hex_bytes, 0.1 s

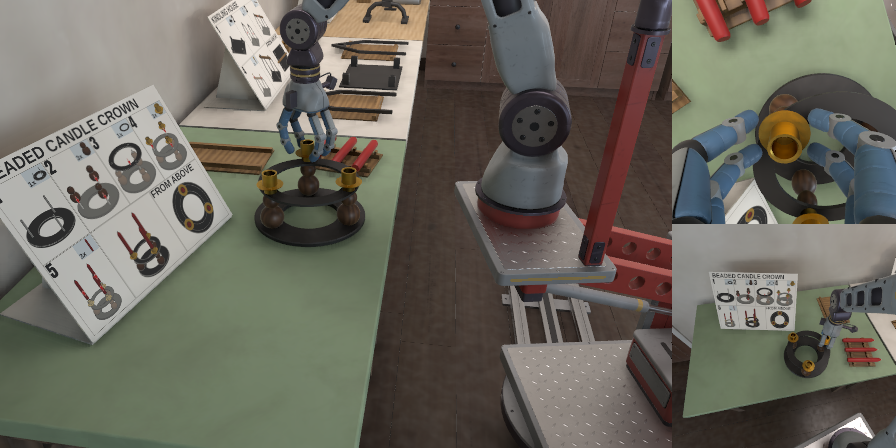R -61 527 1178, 0 100 0, 78 0 -62, 45, tips 19 -31 147, 18 30 147, -18 31 147, -18 -31 147. Base. Camera 644, 0 52 86, 100 0 0

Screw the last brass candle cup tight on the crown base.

7FC8008057FF7FF7BBA40800800800800800800800800800800800800800800800
